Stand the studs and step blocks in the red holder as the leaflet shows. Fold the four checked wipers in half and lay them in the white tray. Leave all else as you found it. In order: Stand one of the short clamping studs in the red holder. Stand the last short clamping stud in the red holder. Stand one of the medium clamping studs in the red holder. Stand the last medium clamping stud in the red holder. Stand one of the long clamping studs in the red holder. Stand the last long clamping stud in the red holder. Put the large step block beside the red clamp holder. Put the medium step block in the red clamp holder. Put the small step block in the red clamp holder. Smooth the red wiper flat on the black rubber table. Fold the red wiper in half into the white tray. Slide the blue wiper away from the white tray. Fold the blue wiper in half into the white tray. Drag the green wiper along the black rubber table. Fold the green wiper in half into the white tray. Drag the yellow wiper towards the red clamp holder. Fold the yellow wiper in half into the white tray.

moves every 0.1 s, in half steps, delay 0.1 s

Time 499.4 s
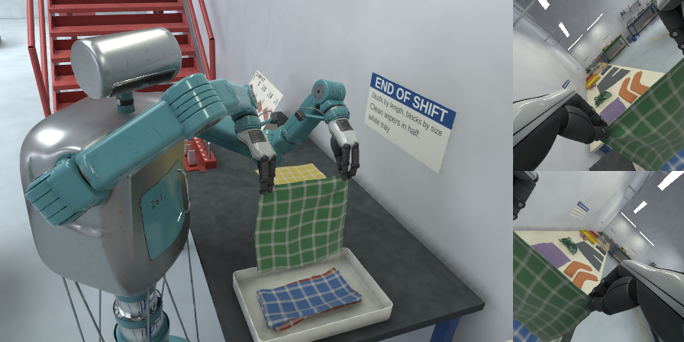C529 R509621452509597476531474408000t515540625i523549625m504549626e474561422 L559621470509596475468526591000t515461625i520448626m505453625e513635531

hold
hold
hold
hold
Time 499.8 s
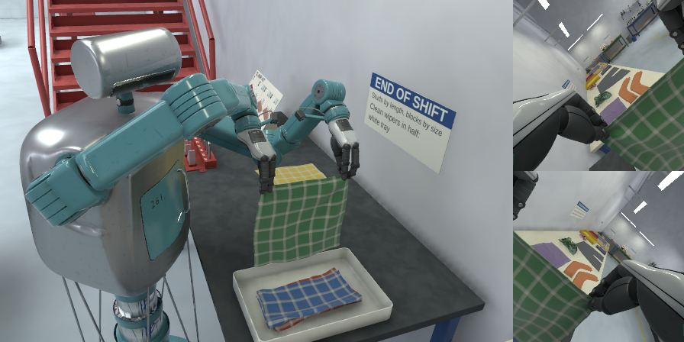C529 R509621452509597476531474408000t515540625i523549625m504549626e474561422 L559621470509596475468526591000t515461625i520448626m505453625e513635531

hold
hold
hold
hold
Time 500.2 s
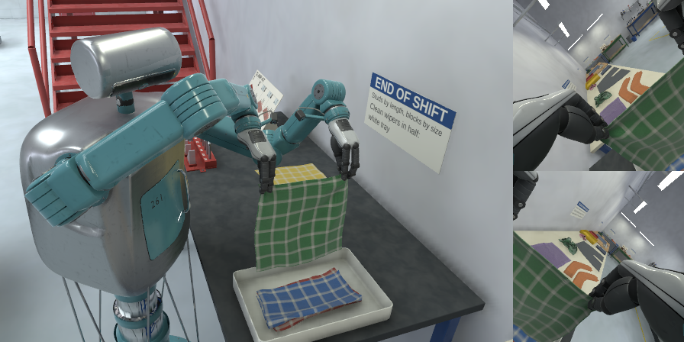C529 R509621452509597476531474408000t515540625i523549625m504549626e474561422 L559621470509596475468526591000t515461625i520448626m505453625e513635531

hold
hold
hold
hold
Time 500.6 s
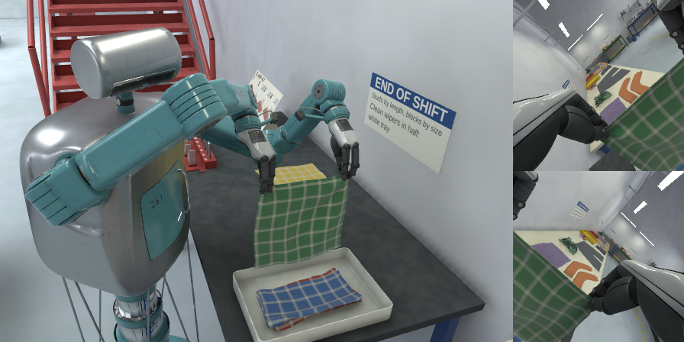C529 R509621452509597476531474408000t515540625i523549625m504549626e474561422 L559621470509596475469526591000t515461625i520448626m505453625e513635531

hold
hold
hold
hold
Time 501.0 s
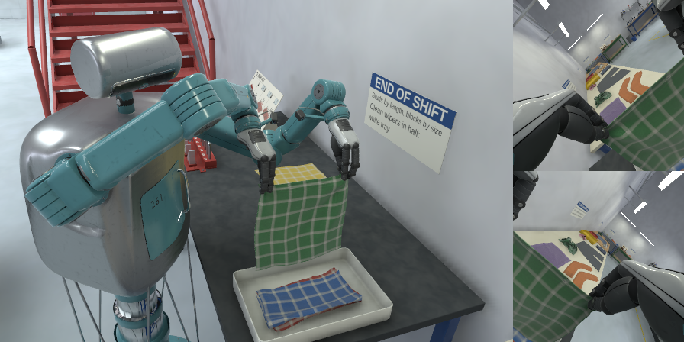C529 R509621452509597476531474408000t515540625i523549625m504549626e474561422 L559621470509596475469526591000t515461625i520448626m505453625e513635531

hold
hold
hold
hold
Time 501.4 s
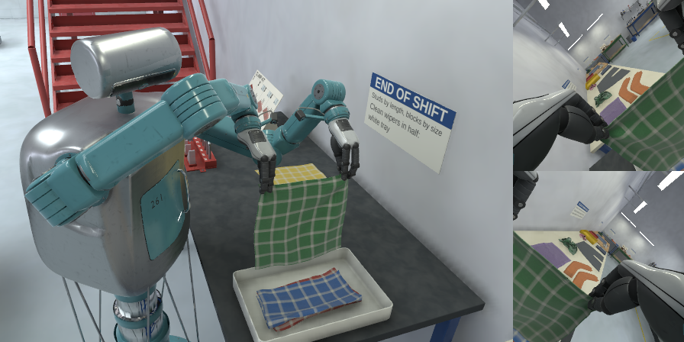C529 R509621452509597476531474408000t515540625i523549625m504549626e474561422 L559621470509596475469526591000t515461625i520448626m505453625e513635531

hold
hold
hold
hold
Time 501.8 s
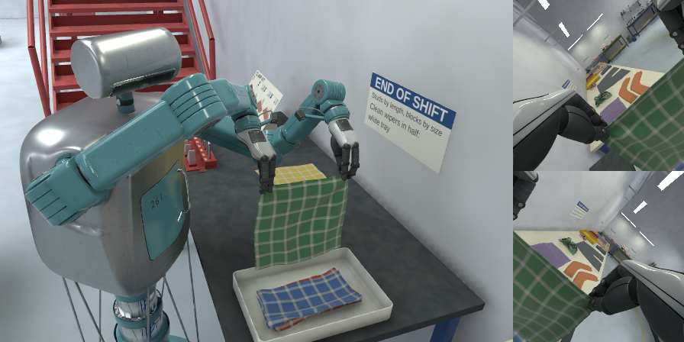C529 R509621452509597476531474408000t515540625i523549625m504549626e474561422 L559621470509596475469526591000t515461625i520448626m505453625e513635531

hold
hold
R500502500 L500502497
R500506500 L500506497503500500500
R500512497501500501500 L502512496504500502500
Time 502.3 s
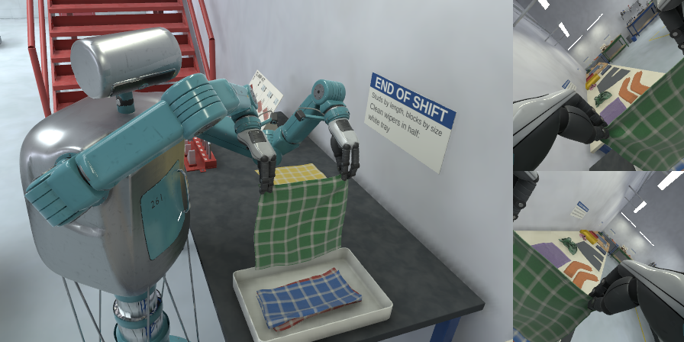C529 R509621452509597476531474408000t515540625i523549625m504549626e474561422 L559621469509597475468526591000t515461625i520448626m505453625e513635531

R500518494504500502500e512514486 L502518493504500502500
R502522493506500503500e516522479 L502524493504500502500
R502526493506500503500e516524479 L502526493507500502500
R500530494506500503500e516526482 L502530496
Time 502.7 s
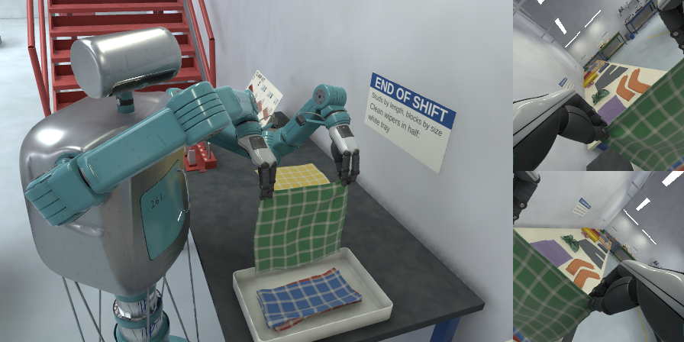C529 R509625451507597479532478408000t515540625i523549625m504549626e477564420 L559625468507597479468523592000t515461625i520448626m505453625e512636531

R502530496506500500500e516528482 L502530496504500502500
R500530497504500502500e513526485 L500532497504500502500
R502530496504500502500e513526488 L502530496504500502500
R502530493504500502500e514528482 L502530493504500502500
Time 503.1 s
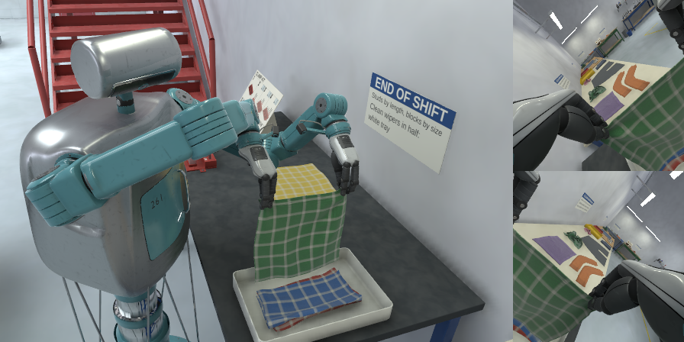C529 R509632450506598482532481407000t515540625i523549625m504549626e480569417 L559632467506598482468519593000t515461625i520448626m505453625e511638531

R503528489504500502500e511522482 L503528489506500500500
R505526485506500503500e509520478 L505528485507500502500
R507524480506500503500e511528468 L507524480
R508524476506500500500e512532462 L508522476504500502500
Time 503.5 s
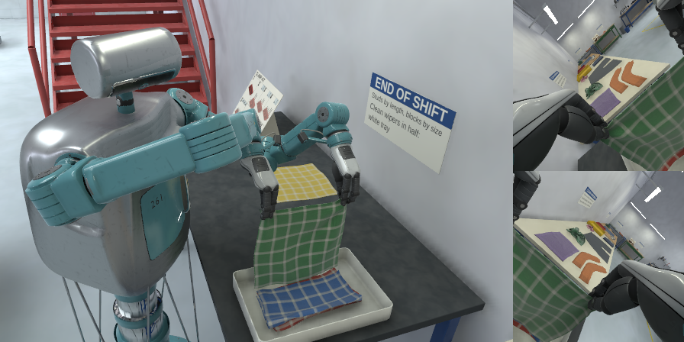C529 R510638448504599486532485406000t515540625i523549625m504549626e482574413 L560638465505599486468515593000t515461625i520448626m505453625e510639529

R508522473506500500500 L510522472504500502500
R508520471504500502500 L511518471504500502500
R510522469e504524463 L510520469504500502500
R511524468503500500500e503522465 L511522468503500500500
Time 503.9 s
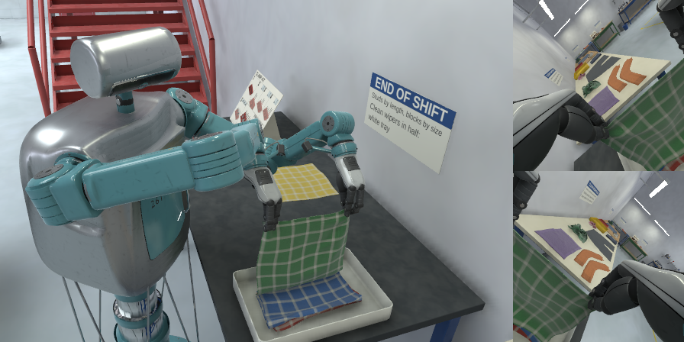C529 R512642442504599489532488406000t515540625i523549625m504549626e484579405 L562642459503599489468512594000t515461625i520448626m505453625e511639525

R511526468503500500500 L511528468503500500500
R511528468501500501500e497502473 L511530468
R510530469501500501500e497504476 L510528469501500499500e501494486
R510532469e498508474 L510530469501500499500e503490494
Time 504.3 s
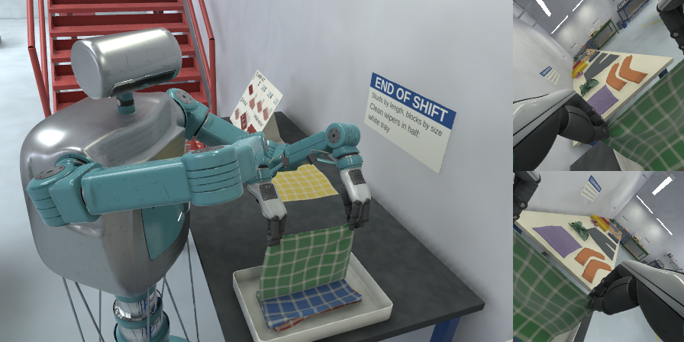C529 R515648436503600491532490406000t515540625i523549625m504549626e484583399 L564648453503600491468510594000t515461625i520448626m505453625e511639521

R511532468 L513532469e506488497
R511532468 L513534469e506490495
R510532469501500501500 L511534471500500500500e503492486
R508534471 L508534471e500498479
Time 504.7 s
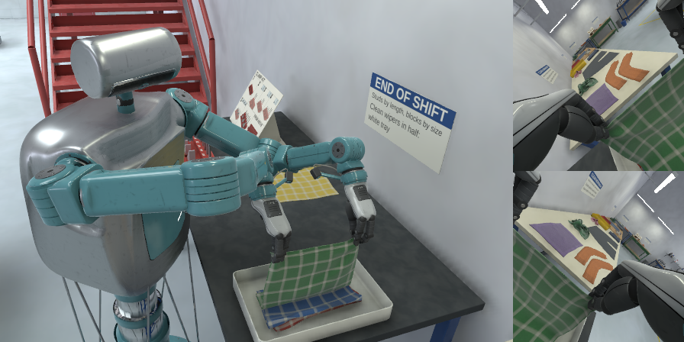C529 R517655429503600491532491406000t515540625i523549625m504549626e484585394 L566655446503600492468509594000t515461625i520448626m505453625e512636519

R508536471 L510534472
R510536472 L510536472
R508536473 L511536474
R507532475 L508532476
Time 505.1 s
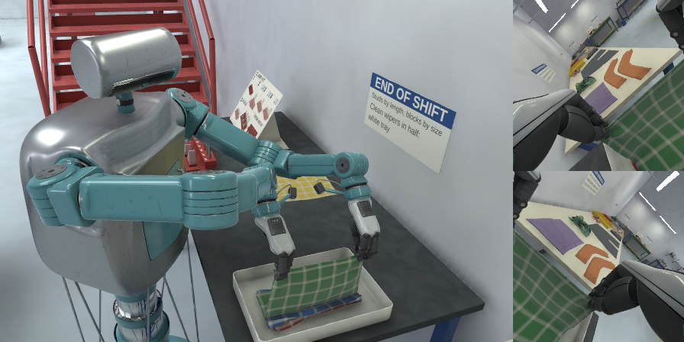C529 R519662423502600492532491406000t515540625i523549625m504549626e484589390 L568662440503600492468509594000t515461625i520448626m505453625e511636514

R507526480 L507526480
R505518485 L505518485
R505512490 L505512490
R502506496
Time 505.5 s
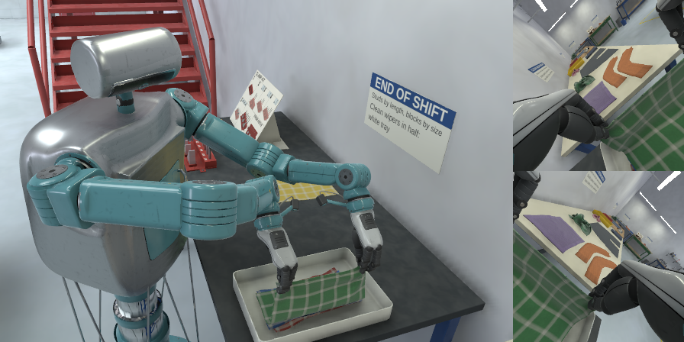C529 R520667419502600492532491406000t515540625i523549625m504549626e483592388 L570667436503600492468509594000t515461625i520448626m505453625e511636510

hold
L500500500
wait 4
R498502504 L498502504
R497504508499500499500 L498504510
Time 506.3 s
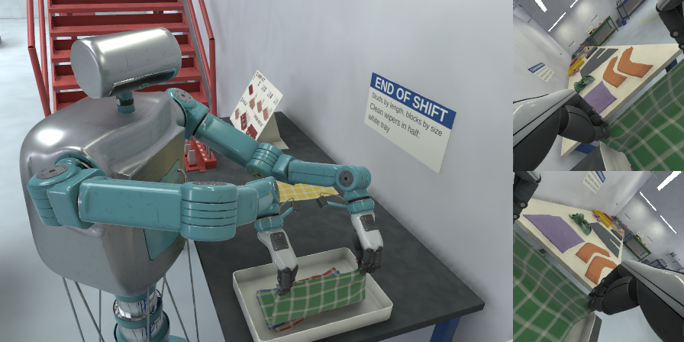C529 R520668419502600492532491406000t515540625i523549625m504549626e483593387 L570668436503600492468509594000t515461625i520448626m505453625e510636509

R495510515497500497500 L496508517497500500500
R493514522496500498500 L495512521496500498500
R492518527494500500500 L492520527494500497500
R492520529493500498500 L490520531493500498500
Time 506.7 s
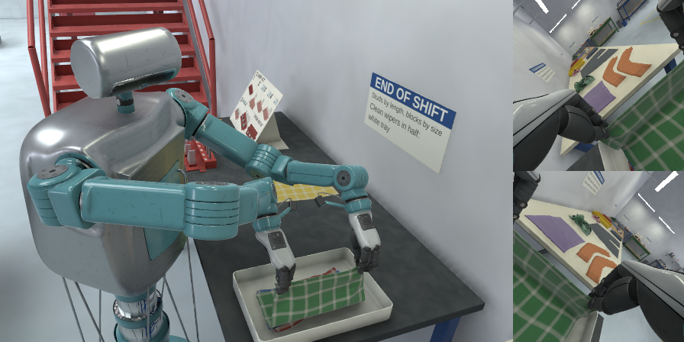C529 R519670422504599490532489406000t515540625i523549625m504549626e484594390 L569670439504599490468511594000t515461625i520448626m505453625e510639513

R490522531493500498500 L492524532493500498500
R490524531494500497500 L492524529493500498500
R490526528494500497500e505540526 L492526527494500497500
R492526527494500497500e502552520 L493526525496500498500
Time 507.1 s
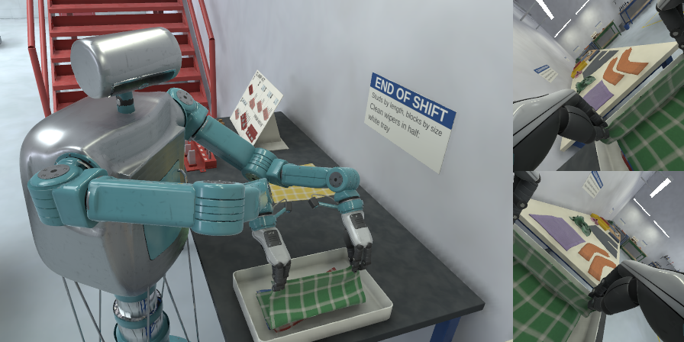C529 R518674428505599485532485407000t515540625i523549625m504549626e486599398 L567674445505599485468516593000t515461625i520448626m505453625e506645520

R492528524496500498500e501552518 L493528522496500498500
R493528520496500498500e499550517 L493528522496500498500
R493528520496500498500e496550517 L495528521496500498500
R493528520496500498500e494550517 L493528520496500498500
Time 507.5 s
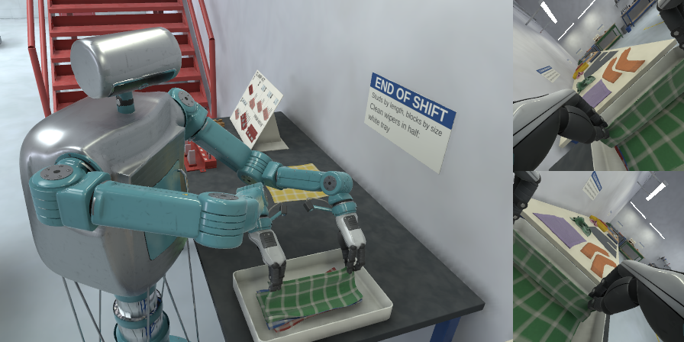C529 R516680433506598482532481407000t515540625i523549625m504549626e487609402 L566680450507598482468519593000t515461625i520448626m505453625e503650526

R494528517496500498500e494546517 L494528517496500498500
R494528514e494536517 L495528515497500500500
R497526511497500500500e495526515 L498526513497500500500
R497524511e495522515 L497524511
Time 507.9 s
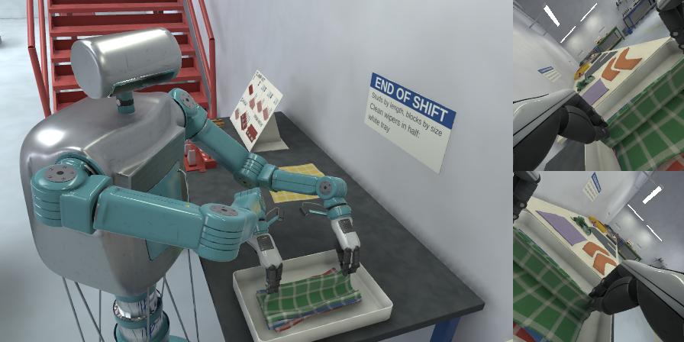C529 R515686436507598479531478408000t515540625i523549625m504549626e485619406 L564686453508598479468522592000t515461625i520448626m505453625e500654529

R495524510499498499500e495524513 L495526510
R497524508e494522511 L498524507499500499500
R498522507499500499500e494520511 L498524507
R498518507e494518511 L498520507
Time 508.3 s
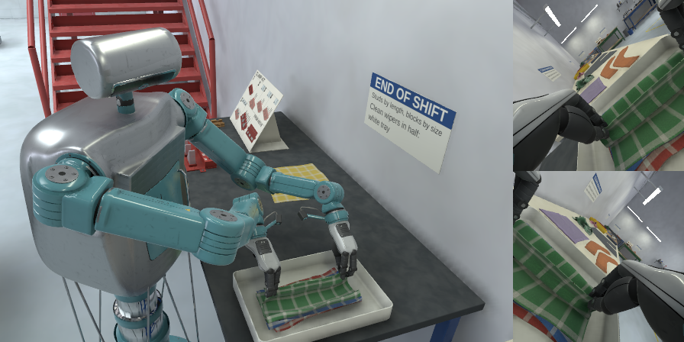C529 R514691438508597478532477408000t515540625i523549625m504549626e484623409 L564691455508597478468524592000t515461625i520448626m505453625e498656530

R498514504 L498512504
R499510501 L500508503
hold
hold
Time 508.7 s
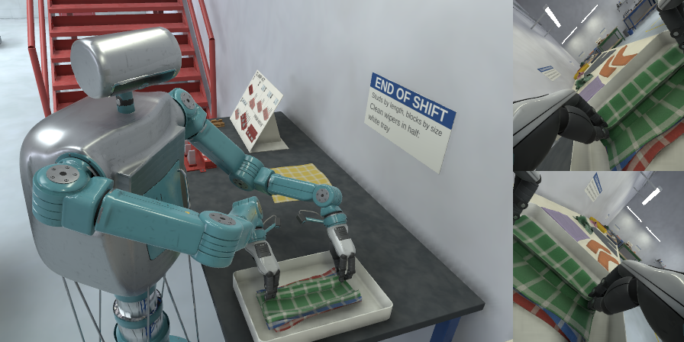C529 R514694439508597477532476408000t515540625i523549625m504549626e483626410 L564694456508597478468524592000t515461625i520448626m505453625e496657531

hold
Rt501518493i497490496m500495497 Lt502482493i500512495m500504498
Rt501510496i498498498m500500498 Lt501490496i501505498m500499499
Rt500501499i499507501m500506500 Lt500499498i501498499m500493500
Rt501497499i500508500m500508500 Lt500503499i500493500m500491500
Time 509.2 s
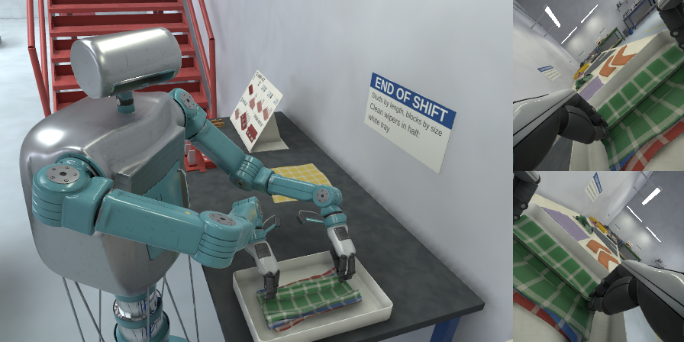C529 R514694439508597477532476408000t514540625i521550625m504549625e483626410 L564694456508597478468524592000t515460625i521448626m504452625e496657531

Ri500509500m500507500 Li499495499m500491501
Ri500508499
Ri500503499m500501500 L500500500499500501500i500500499m500498500
Ri500499500 Li500501500m500501500
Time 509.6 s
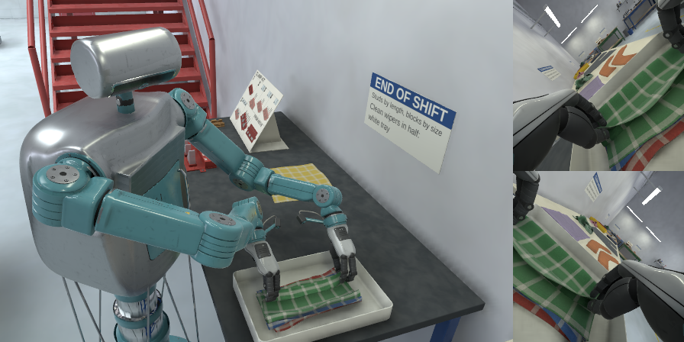C529 R514694439508597477532476408006t515537624i521558625m504557625e483626410 L564694456508597478468524592005t515463624i521442625m504442625e496657531

Rt500497500i500499500m500502500 Lt500503500i500498500m500499500
Ri500501500
Rt500495500i500504500m500504500 Lt500505500i500496500m500496500
R499500501t500497500 Lt500503500
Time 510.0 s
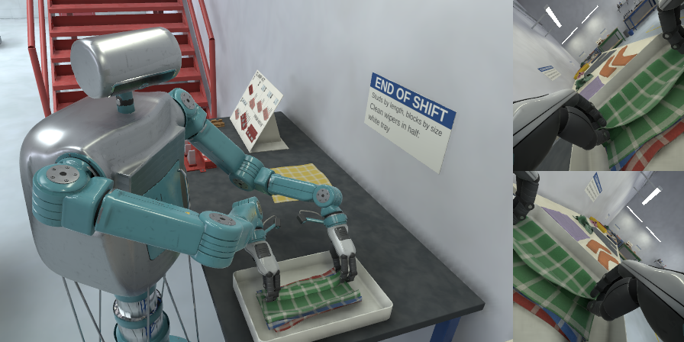C529 R514694439508597477532476408009t515535624i521558625m504559625e483626410 L564694456508597477468524592008t515465624i521441625m504442625e496657531

hold
hold
Rt500497500i500503500m500503500 Lt500503500i500497500m500497500
hold
Ri500502500
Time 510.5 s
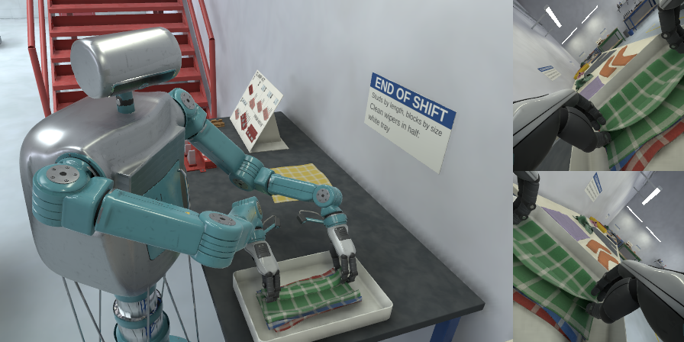C529 R514694439508597477532476408016t515532624i521562625m504562625e483626410 L564694456508597477468524592015t515468624i521438625m504438625e496657531

hold
Rt500497500i500502500m500503500 Lt500503500i500497500m500497500
hold
Ri500502500
hold
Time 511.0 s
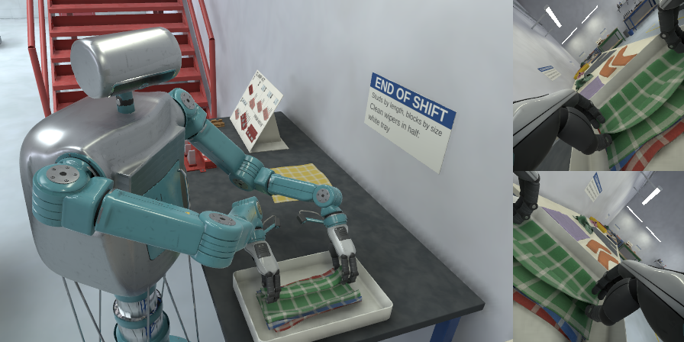C529 R514694439508597477532476408023t515528624i521566625m504566625e483626410 L564694456508597477468524592023t515472624i521434625m504434625e496657531

Rt500497500i500503500m500503500 Lt500503500i500497500m500497500
hold
Li500498500m500498500
hold
Rt500497500i500503500m500502500 Lt500503500i500498500m500498500
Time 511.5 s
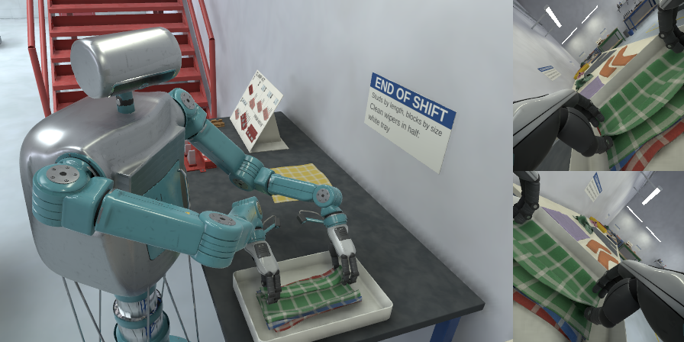C529 R514694439508597477532476408030t515524624i521569625m504569625e483626410 L564694456508597477468524592030t515475624i521431625m504431625e496657531

R500498500 L500498500
R500496500t500496500i500504500m500504500 L500496500t500504500i500496500m500496500
R500490500501500501500 L499490501503500500500
R500484500504500502500t501496500i500504500m500504500 L499484501504500502500t500504500i500496500m500496500
R501478501507500502500 L500478500507500502500
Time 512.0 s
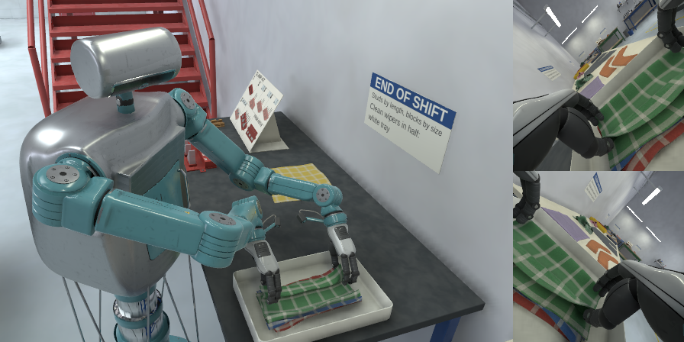C529 R514693439508597478532476408037t515521624i521573625m504573625e483626410 L564693457508597478468523592037t515479624i521427625m504427625e497656531

R500474503507500502500t500495500i500505500m500505500e508478488 L500474500507500502500t501505500i500495500m500495500
R499472501506500503500e508474488 L500472500507500502500
R500470500506500503500t500495500i500504500m500504500e506474486 L499470501506500503500t500505500i500496500m500495499
R500468500508500503500t500496500i500504500m500504500e505472482 L500466500507500502500t500504500i500496500m500496499
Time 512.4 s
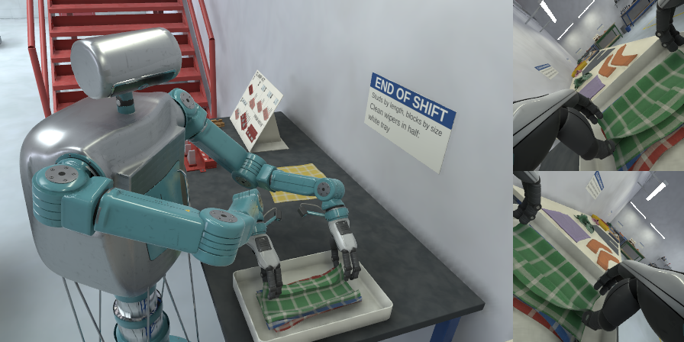C529 R514688440506598482532481407047t515516624i521578625m504578625e485622407 L563688457506598482468519593046t515484624i521422625m504422626e499654531

R500466500508500503500t500495500i500504500m500504500 L500464500508500503500t500505500i500496500m500496500
R501464499507500502500t500495500i500505500m500505500 L501464499508500503500t500505500i500495500m500495500
R501464499506500503500 L501464499508500503500t500504500i500496500
R501464499507500505500t500495500i500505500m500505500e504470483 L500464497507500502500t500506500i500494500m500495500
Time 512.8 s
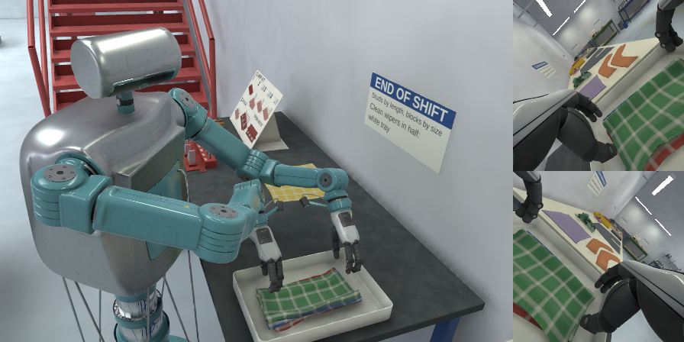C529 R514680440505599488532487406058t515510624i521583625m504583625e486616403 L563680457504599489467512594058t515490624i521417625m504416625e503650530

R499464499508500503500e504468483 L499462499506500503500t500504500i500496500
R500464497507500502500t500494500i500506500m501506500e502472485 L500462500506500503500t500506500i500494500m500494500
R501464499507500502500t500496500i500503500m501503500e501476486 L501464499508500503500t500503500i500497500m500497500
R501462499507500502500t500493500i500506500m500506500e501470486 L501464499508502503500t500506500i500494500m500494500
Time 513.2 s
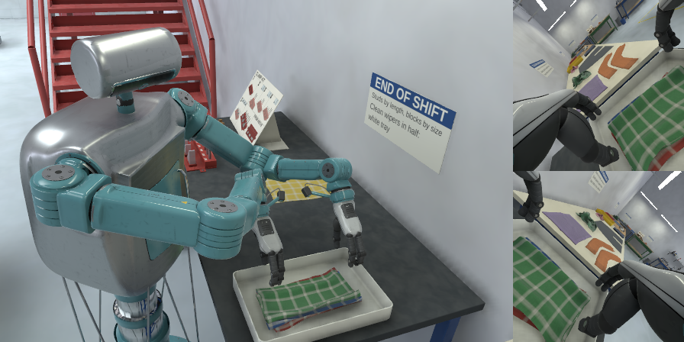C529 R514673440503600493533493406067t515506624i521588625m504588625e486611400 L563673457503600493467508594067t515494624i521412625m504412625e505647529

R500464500507500502500t500496500i500503500m500503500e502460490 L500464497507500502500t500503500i500497500m500497500
R500466500506500503500t500495500i500505500m500506500e500454489 L499466499507500502500t500506500i500495500m500495500
R500472500506500503500e500458494 L499472499506500503500
R501478499m500503500e499466496 L501478499
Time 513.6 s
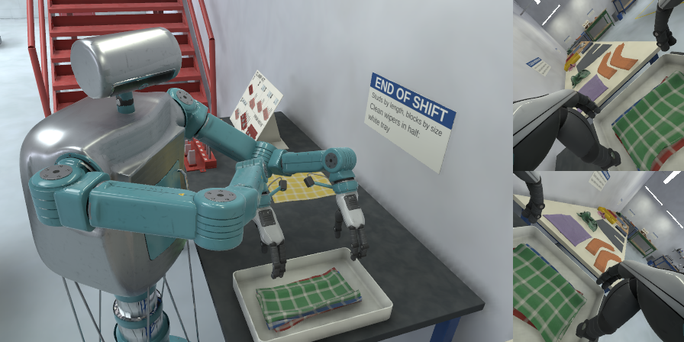C529 R514666440501600498533498406078t515500624i521593626m504593625e486603397 L563666457501600498467502594078t515499624i521406625m504407625e509642527

R501488499503500503500e499480496 L501488499501500501500
R499496499501500501500e499490496
R500500500
hold
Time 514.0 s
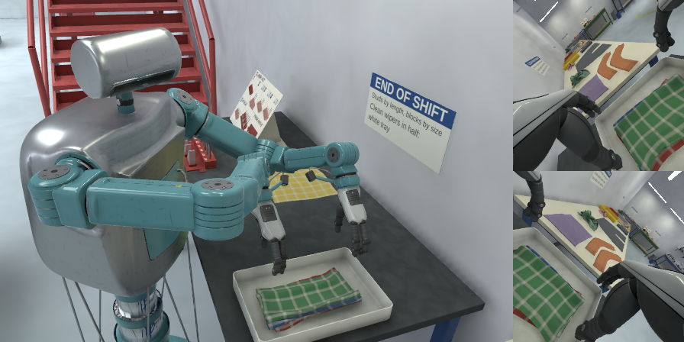C529 R514663440500600500533500406083t515498624i521595626m504596625e486598397 L563663457500600500467500594083t515503624i521404625m504405625e510640526

hold
R506502495500498500500 L500502500500496500500
R512504489500492500500e498484491 L503504500500492500500
R524506478500486500500e495470486 L504506499501486501500
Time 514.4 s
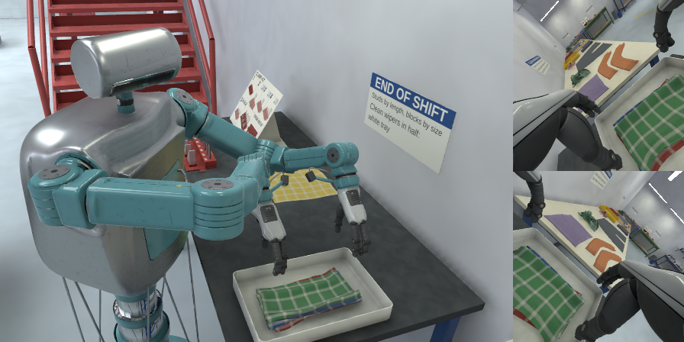C529 R514663439500600500534500406083t515498624i521595626m504596625e486598397 L563663457500600500465500594083t515503624i521404625m504405625e510640526

R532508470501478501500 L506510497503480500500
R541512462501472501500 L507512496501472501500
R547514457501468501500 L509514495501468501500
R551514456501468501500 L509514495501468501500
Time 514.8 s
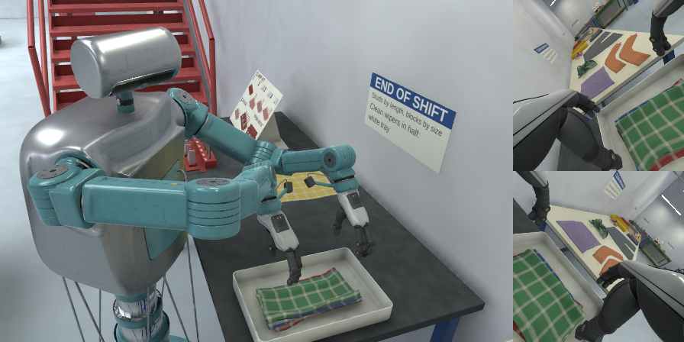C529 R522665433499600501549501413083t515498624i521595626m504596625e485594391 L565665456499600501450499587083t515503624i521404625m504405625e509641526

R550514454501468501500 L509514495501468501500
R550514454503468500500 L509514495501468501500
R550514454503468500500 L510514496503468500500
R549514455501468501500 L509514498503468500500
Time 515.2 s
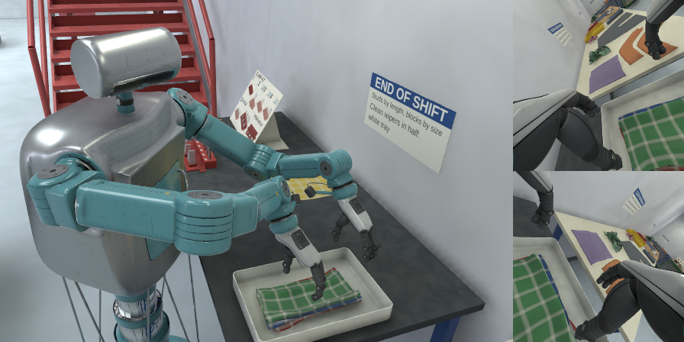C529 R532668423497600502568503427083t515498624i521595626m504596625e482595382 L567668455497600501432497573083t515503624i521404625m504405625e508643524

R550514457501468501500 L509514498501466501500
R551514456503466500500 L507514496501466501500
R550514454503466500500 L509516495501468501500
R550514454501468501500 L509514495501468501500
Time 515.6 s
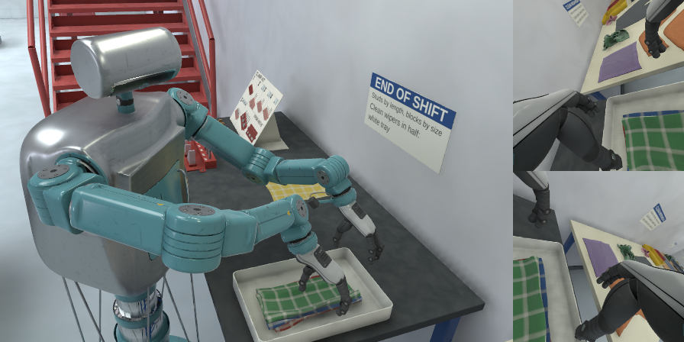C529 R544671413495600502585505448083t515498624i521595626m504596625e478598373 L569671454496600502415495552083t515503624i521404625m504405625e506645519

R549514455500468500500 L509514498501468501500
R544512459501470499500 L509512498503472500500
R537510466501476499500e496508493 L509510498503476500500
R528508477500482500500 L506508497500482500500
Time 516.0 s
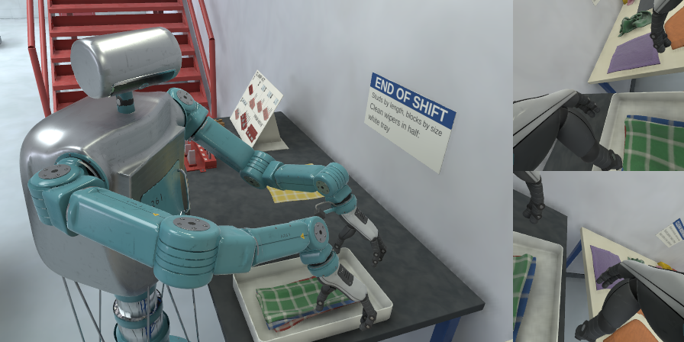C529 R553674405495600502594506466083t515498624i521595626m504596625e476600371 L570674454494600502406494535083t515503624i521404625m504405625e506645516

R519504485500488500500 L501506499500488500500
hold
L500500500
R500500500
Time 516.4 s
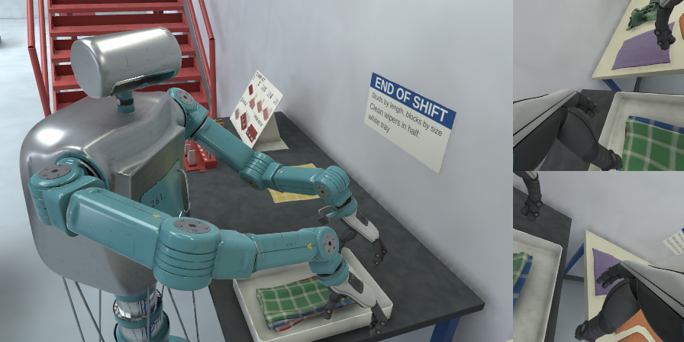C529 R556675402494600502596506472083t515498624i521595626m504596625e476601371 L571675454494600502404494527083t515503624i521404625m504405625e505645514

R500500500500500500500
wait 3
B499500501
B496504505
B491512514
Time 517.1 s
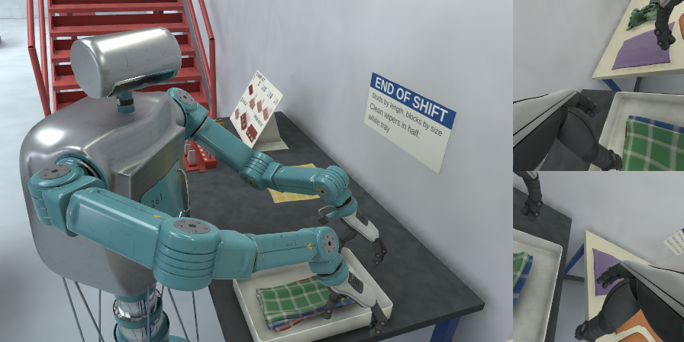C529 R556675403494600502596506473083t515498624i521595626m504596625e476601372 L571675455494600502404494527083t515503624i521404625m504405625e505645515

B484520525
B478528535
B472535543
B467540550
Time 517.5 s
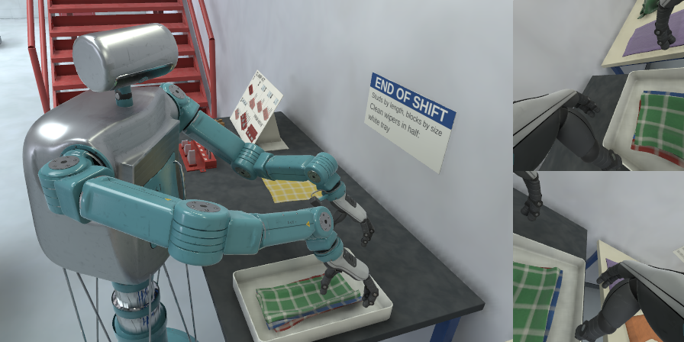C529 R556675431494600501598506483083t515498624i521595626m504596625e480601392 L566675484494600501402494517083t515503624i521404625m504405625e494645537

B462545556
B459548561
B457550564
B457551565
